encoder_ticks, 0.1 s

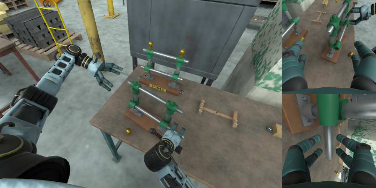R joints 6 4 -60 101 -46 -85 74, 440 -9 141, 79 -21 -58, 55 -16 82, 32, tips 19 -24 131, 19 24 131, -19 24 131, -19 -24 131. L joints 44 48 -21 48 108 -99 -4, 536 359 266, 13 -86 -49, -99 -15 0, 109, tips 18 62 131, 19 -63 131, -19 -63 131, -19 63 131. Torso joints 862. Base. Camera 126 35 720, 61 26 -75, 40 -92 0
2117,2091,1366,3200,1530,1081,2889,32,19,-24,131,19,24,131,-19,24,131,-19,-24,131,2546,2589,1812,2598,3282,925,2003,109,18,62,131,19,-63,131,-19,-63,131,-19,63,131,862,0,0,2048

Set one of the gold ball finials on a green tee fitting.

2092,2166,1375,3279,1546,1080,2887,32,19,-24,131,19,24,131,-19,25,131,-19,-24,131,2546,2589,1813,2599,3282,925,2004,109,18,63,131,19,-63,131,-19,-63,131,-19,63,131,861,0,0,2048
